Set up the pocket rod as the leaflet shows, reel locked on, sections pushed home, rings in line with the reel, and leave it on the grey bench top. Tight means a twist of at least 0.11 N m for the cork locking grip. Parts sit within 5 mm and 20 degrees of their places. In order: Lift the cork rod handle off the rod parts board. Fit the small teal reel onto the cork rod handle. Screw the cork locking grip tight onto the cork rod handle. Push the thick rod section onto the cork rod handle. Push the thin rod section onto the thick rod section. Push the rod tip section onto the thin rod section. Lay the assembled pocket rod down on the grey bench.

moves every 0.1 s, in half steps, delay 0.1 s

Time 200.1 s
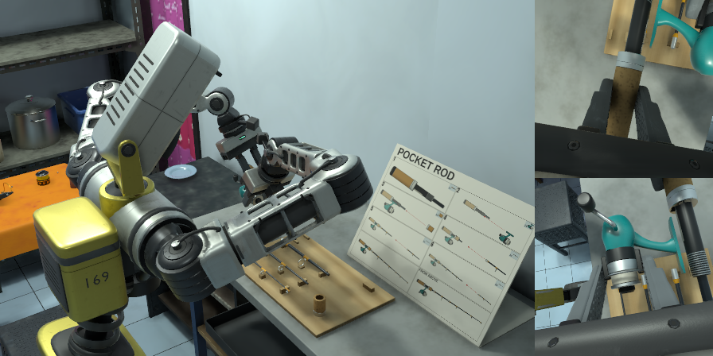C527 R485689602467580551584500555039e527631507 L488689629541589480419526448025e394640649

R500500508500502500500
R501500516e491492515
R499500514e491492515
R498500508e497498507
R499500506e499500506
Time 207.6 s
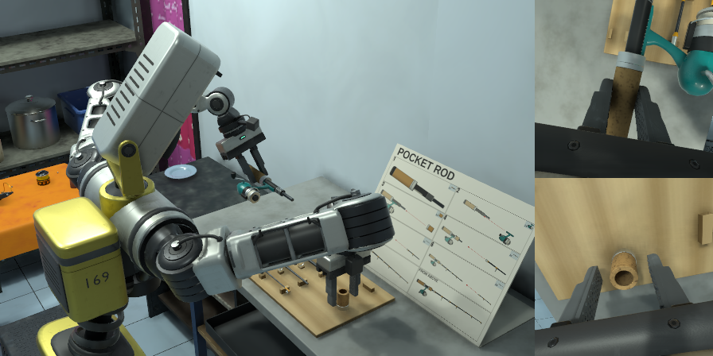C527 R532724547500600500584500555050e533636483 L488689629541589481418526448025e394640649

R500514500
R500504500
hold
R500500498500500500460
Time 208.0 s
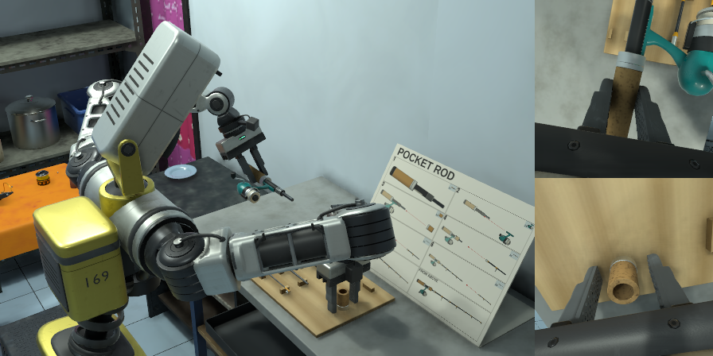C527 R532727547500600500584500555050e534641482 L488689629541589481418526448025e394640649

R500500500500500500460
R500500500500500500460
R500500500500500500473
R500500500
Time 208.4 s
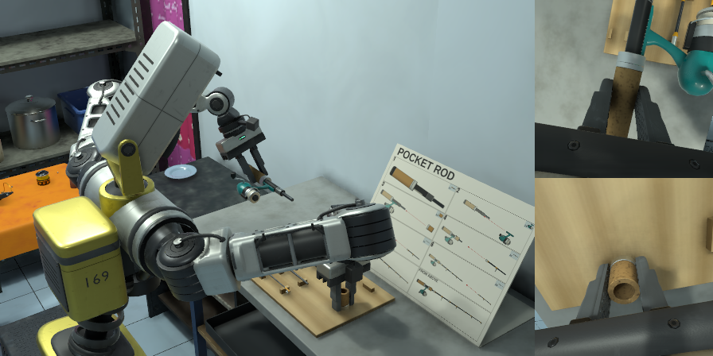C527 R533727547500600500584500555026e534641482 L488689629541589481418526448025e394640649

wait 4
R500490500
R500476502502498502500
R493460513511490506500
R487452526522480510500
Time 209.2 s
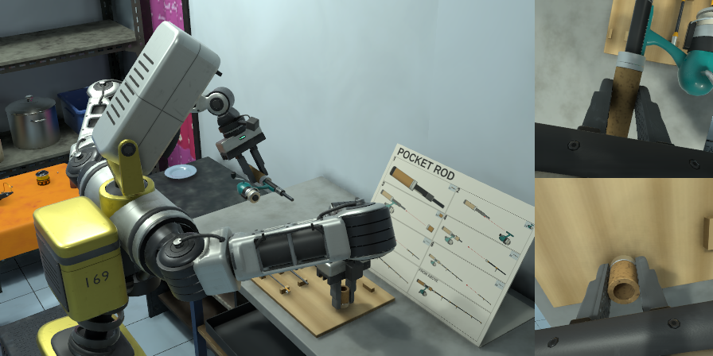C527 R532725547500600500583500555026e533640482 L488689629541589481418526448025e394640649

R479454545535470517500
R472458560549460522500
R469460565559456522500
R469458565564458519500
